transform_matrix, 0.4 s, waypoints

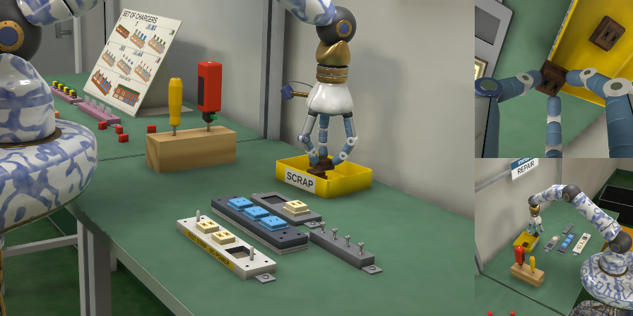R 527 -342 81, -1 2 -100, 91 -42 -2, 31, tips 0 -24 146, 21 12 145, -19 11 145. Base. Camera -674 -937 467, 80 53 -28, 56 -83 3
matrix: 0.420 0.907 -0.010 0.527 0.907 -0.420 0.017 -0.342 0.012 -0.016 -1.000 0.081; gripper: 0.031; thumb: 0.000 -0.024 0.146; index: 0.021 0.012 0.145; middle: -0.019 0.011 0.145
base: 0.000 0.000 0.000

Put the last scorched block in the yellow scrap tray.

matrix: 0.419 0.908 -0.001 0.590 0.908 -0.419 0.007 -0.334 0.005 -0.004 -1.000 0.077; gripper: 0.017; thumb: 0.000 -0.018 0.143; index: 0.014 0.005 0.142; middle: -0.013 0.007 0.143
base: 0.001 0.000 0.000
